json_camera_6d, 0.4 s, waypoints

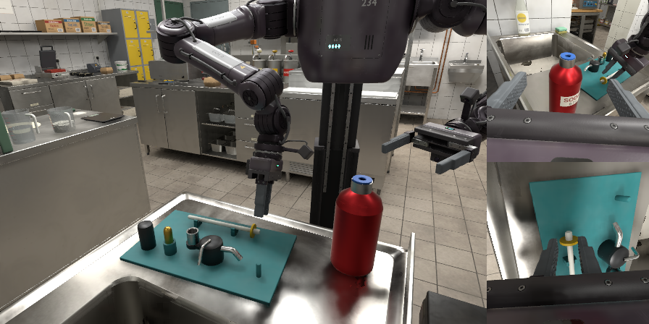R 42 111 689, -12 99 3, -36 -1 -93, 27. L 336 -11 597, -89 34 -32, -43 -34 84, 110. Base. Camera 1299, -3 -93 -38
{"right": {"position": [0.042, 0.111, 0.689], "rotation": [0.925, 0.119, -0.362, -0.363, -0.014, -0.932], "gripper": 0.027}, "left": {"position": [0.336, -0.011, 0.597], "rotation": [-0.177, -0.879, -0.442, -0.430, -0.335, 0.838], "gripper": 0.110}, "base": [0.000, 0.000, 0.000]}

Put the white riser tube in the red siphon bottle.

{"right": {"position": [0.037, 0.154, 0.688], "rotation": [0.924, 0.121, -0.362, -0.362, -0.018, -0.932], "gripper": 0.027}, "left": {"position": [0.336, -0.011, 0.597], "rotation": [-0.177, -0.879, -0.443, -0.430, -0.336, 0.838], "gripper": 0.110}, "base": [0.000, 0.000, 0.000]}
